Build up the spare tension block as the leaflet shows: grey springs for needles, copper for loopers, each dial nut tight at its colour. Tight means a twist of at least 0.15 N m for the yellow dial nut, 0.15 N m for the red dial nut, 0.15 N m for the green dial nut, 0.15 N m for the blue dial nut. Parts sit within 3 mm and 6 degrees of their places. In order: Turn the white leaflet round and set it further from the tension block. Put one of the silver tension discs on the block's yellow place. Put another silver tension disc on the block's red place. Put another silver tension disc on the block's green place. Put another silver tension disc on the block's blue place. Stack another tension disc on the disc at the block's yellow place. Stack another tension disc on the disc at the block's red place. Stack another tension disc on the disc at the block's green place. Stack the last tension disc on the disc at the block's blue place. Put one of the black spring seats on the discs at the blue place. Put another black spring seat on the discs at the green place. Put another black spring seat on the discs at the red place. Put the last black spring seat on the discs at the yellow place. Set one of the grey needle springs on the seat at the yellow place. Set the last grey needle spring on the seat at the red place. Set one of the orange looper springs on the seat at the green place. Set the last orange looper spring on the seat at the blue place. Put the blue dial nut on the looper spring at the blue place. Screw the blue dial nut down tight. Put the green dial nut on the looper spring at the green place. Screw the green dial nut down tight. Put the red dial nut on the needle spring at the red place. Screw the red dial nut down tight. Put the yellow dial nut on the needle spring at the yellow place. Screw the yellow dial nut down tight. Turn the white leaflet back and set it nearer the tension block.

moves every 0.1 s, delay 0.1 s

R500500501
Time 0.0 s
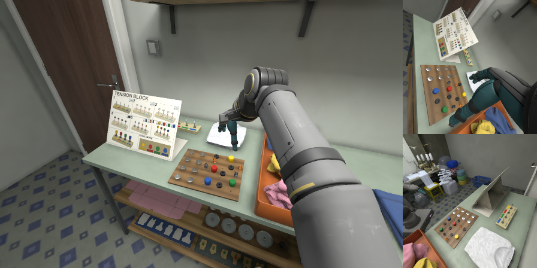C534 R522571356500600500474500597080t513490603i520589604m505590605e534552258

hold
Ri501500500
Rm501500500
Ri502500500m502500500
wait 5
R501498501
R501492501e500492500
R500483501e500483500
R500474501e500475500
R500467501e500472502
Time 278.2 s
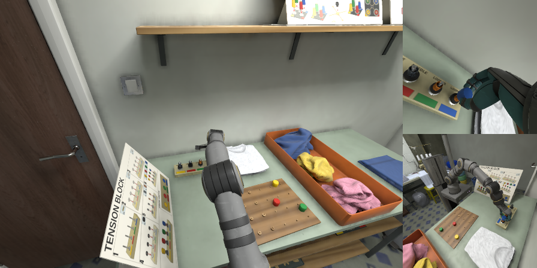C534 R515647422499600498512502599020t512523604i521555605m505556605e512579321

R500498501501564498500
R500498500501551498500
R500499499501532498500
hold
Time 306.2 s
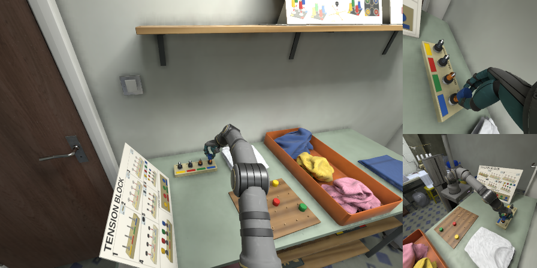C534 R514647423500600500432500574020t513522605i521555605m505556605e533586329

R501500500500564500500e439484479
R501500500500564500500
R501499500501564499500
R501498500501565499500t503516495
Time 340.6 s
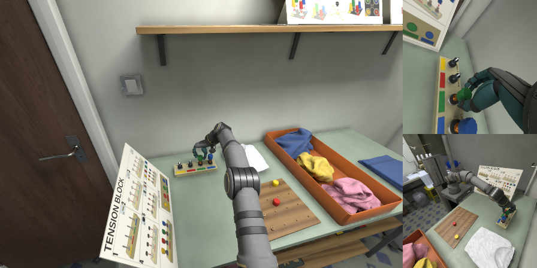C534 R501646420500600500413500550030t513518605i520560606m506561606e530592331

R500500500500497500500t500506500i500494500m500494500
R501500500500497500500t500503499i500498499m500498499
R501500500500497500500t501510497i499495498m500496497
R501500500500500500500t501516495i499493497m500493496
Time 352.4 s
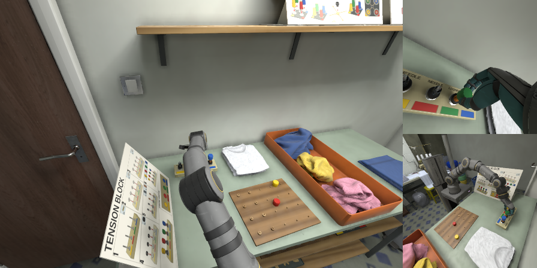C534 R501647420499600499531502595020t513523605i520556605m506556606e500583318

R500499500501549498500
R500499499500534498500
R501499499500518499500
hold
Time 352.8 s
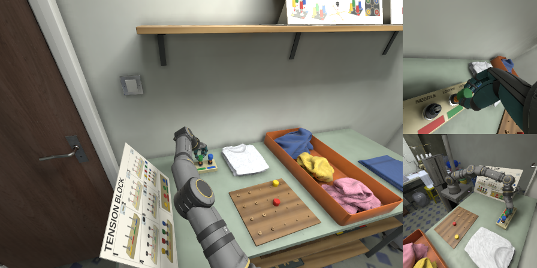C534 R501646420500600500577500564021t512523605i520555605m506556606e498599324

R501499499
hold
Rt502517495i499492498
R501499499500499500500t501508498i500496499m500496498
R501499499500498500500t500499500i499500500m500500501
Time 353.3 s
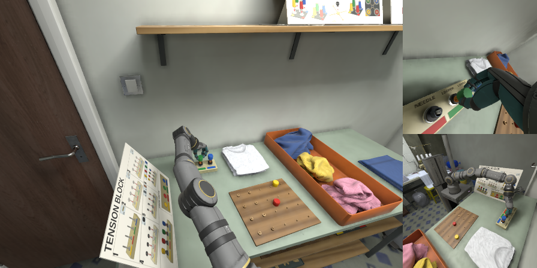C534 R501647420500600500581500559021t513523605i520556606m506556606e499601325

R501499500500487500500i500501500m500501500
R501499500500471500500t499499500i499501500m500502500
R501500499500455500500t499498500i500502500
R501500498500444500500t500497500i500503500m500503500
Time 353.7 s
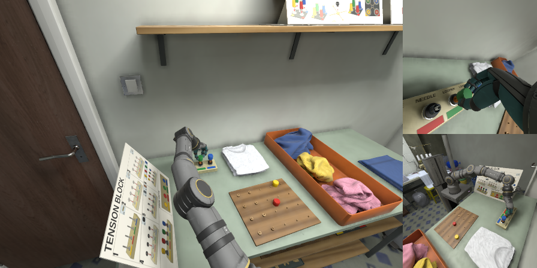C534 R501646420500600500569500573025t513520605i520557606m506558606e497597323

R501501498500437500500t500497500i500503500
R501501499500433500500e551458501
R500499500501431500500t500500499m500500499
R500497501501431501500
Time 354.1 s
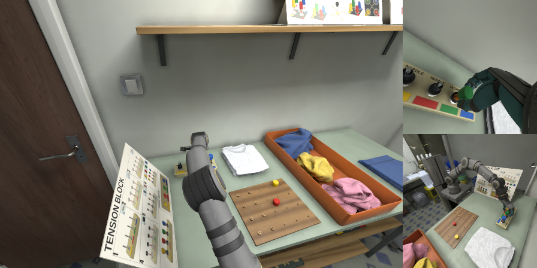C534 R501648419501600498505502600031t513517605i520561606m506561606e504580318

R500495502502431502500
R500494502501433502500
R501494502501437503500
R503496501501454502500
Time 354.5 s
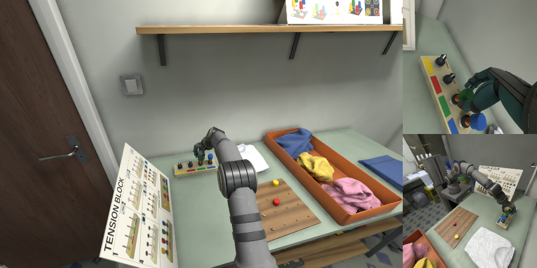C534 R500647419502600499434502575030t513518604i520561606m506560605e524580325

R504498500500473502500
hold
hold
hold
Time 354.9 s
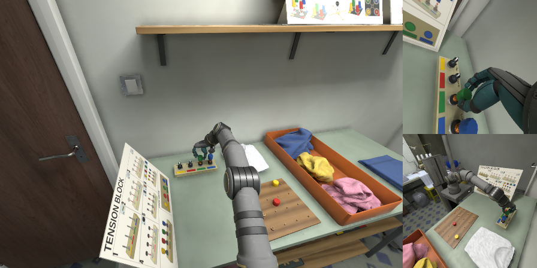C534 R501646420500600500414500551030t513518604i520561606m506560605e530591331

hold
Rt500504500i500493499m500495500
R501500500500499500500
R501500500500498500500t500504500i500494500m500495500
R501500500500497500500t500499500i501500500m499500500
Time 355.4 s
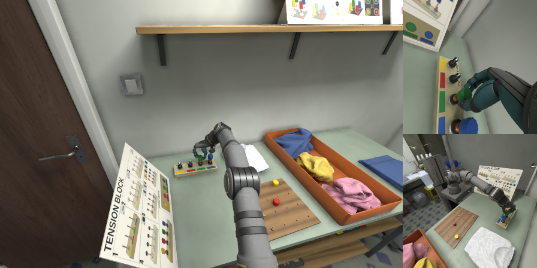C534 R501646420500600500414500551024t513520604i520556605m506557605e530592331

R501500500500497500500t500505499i500497499m499497499
R500500500500500500500t501511497i499494498m499494498
R500500500500515500500t501515496i499492498m500492497
R500499500500532500500
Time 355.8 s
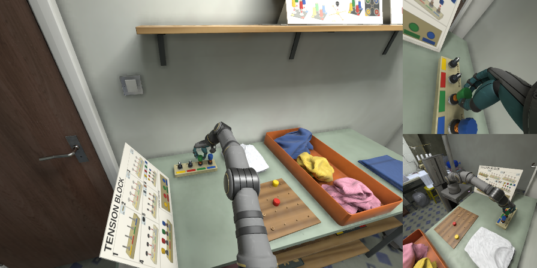C534 R501646420500600500412500548022t513522604i520556605m505556605e530594332

R500499500500547500500t501515496i499492498m500493497
R501500499500555500500m500493498
R501500499500557500500
R501500499501557500500e447485476
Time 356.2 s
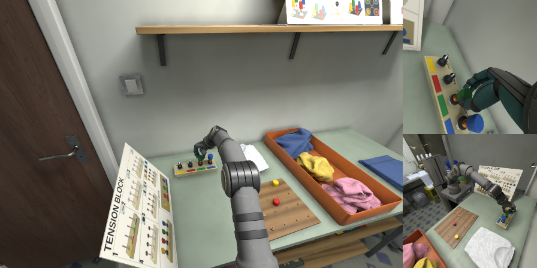C534 R501647420500600499441501580020t512522604i521554605m505556605e525581325

R501500500501557500500
R501500500501557500500
R501499500500557499500
R500499500501558499500
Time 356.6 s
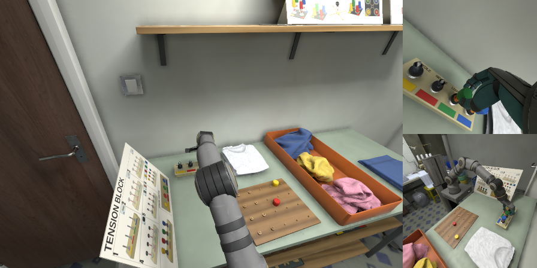C534 R501647420499600499501501600020t513523604i521555605m506556605e508578319

R500498500501557498500
R500498500501556498500
R500499499500548498500
R500499499500532499500
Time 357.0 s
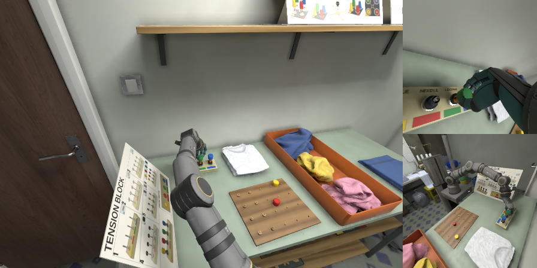C534 R502646420499600500561501580020t513522604i521555605m506556605e496591320

hold
hold
R500499499500501500500
hold
